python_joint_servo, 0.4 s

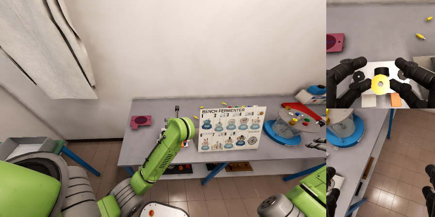R joints 49 -4 77 64 131 128 -131, 425 -611 1120, 33 -47 -82, -82 -57 0, 126, tips 18 -74 147, 18 74 147, -18 74 147, -18 -74 147. L joints -36 -26 73 84 109 120 -98, 515 34 1061, 67 11 -73, 17 -99 0, 40, tips 19 28 147, 18 -28 147, -18 -19 146, -18 20 146. Torso joints 722. Base. Camera 112 18 1572, 69 15 -70, 21 -98 0
right.servo_j([0.850, -0.068, 1.351, 1.109, 2.280, 2.232, -2.289])
right.gripper.move(0.126)
right.move_thumb(0.018, -0.074, 0.147)
right.move_index(0.018, 0.074, 0.147)
right.move_middle(-0.018, 0.074, 0.147)
right.move_ring(-0.018, -0.074, 0.147)
left.servo_j([-0.629, -0.452, 1.282, 1.467, 1.909, 2.101, -1.714])
left.gripper.move(0.040)
left.move_thumb(0.019, 0.028, 0.147)
left.move_index(0.018, -0.028, 0.147)
left.move_middle(-0.018, -0.019, 0.146)
left.move_ring(-0.018, 0.020, 0.146)
torso.move(0.722)
base.move(0.000, 0.000, 0.000)

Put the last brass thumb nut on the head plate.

right.servo_j([0.850, -0.067, 1.349, 1.108, 2.281, 2.231, -2.288])
left.servo_j([-0.629, -0.451, 1.282, 1.466, 1.909, 2.101, -1.714])
left.move_middle(-0.018, -0.003, 0.140)
left.move_ring(-0.018, 0.003, 0.141)
base.move(0.003, -0.027, 0.006)
